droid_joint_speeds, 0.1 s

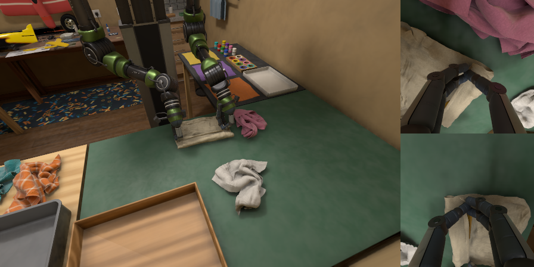R joints -44 -6 89 -38 -53 -120, 412 8 26, 10 0 -100, -100 1 -10, 0, tips 0 -3 145, 12 5 147, -12 5 147. L joints -3 -18 100 -23 -41 -144, 423 229 31, 10 0 -100, 94 34 9, 0, tips 0 2 145, 12 -6 147, -12 -5 147. Torso joints 737. Base. Camera 985 -63 600, -69 21 -70, 32 95 -4

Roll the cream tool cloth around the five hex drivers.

[0.00, 0.00, 0.00, 0.00, 0.00, 0.00, 1.00, 0.000, 0.000, 0.000, 0.000, 0.000, 0.000, 0.000, 0.000, 0.000, 0.00, 0.00, 0.00, 0.00, 0.00, 0.00, 1.00, 0.000, 0.000, 0.000, 0.000, 0.000, 0.000, 0.000, 0.000, 0.000, 0.000, 0.000, 0.000, 0.00]
